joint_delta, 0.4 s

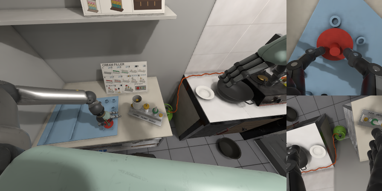R joints 170 46 -146 116 -84 46 46, 410 -342 1360, 0 0 -100, 0 100 0, 126, tips 0 -75 145, 23 74 147, 0 74 147, -23 74 147. L joints 80 58 -122 111 -52 -18 92, 383 318 866, 0 -1 -100, -70 71 0, 32, tips 0 25 145, 23 -102 129, 0 -24 146, -23 -100 131. Torso joints 885. Base. Camera 128 8 1603, 60 6 -80, 10 -99 0

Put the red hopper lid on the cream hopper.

R501500500500499500500500t500500500i500500500m500500500r500500500 L490497501492509496494470t500492499i500500500m500511498r500497497 B500500500
